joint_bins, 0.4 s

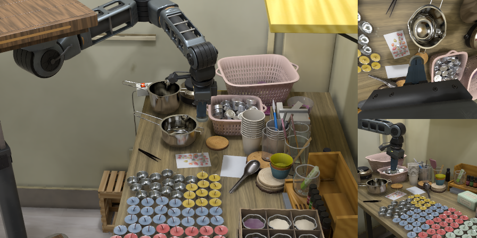R joints -13 99 96 113 89 93 111, 714 -261 154, 12 19 -97, 50 84 22, 1. Torso joints 212. Camera -153 -1492 1046, 46 72 -52, 84 -54 -2

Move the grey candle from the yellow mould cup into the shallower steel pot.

94 121 140 167 144 120 112 0 129
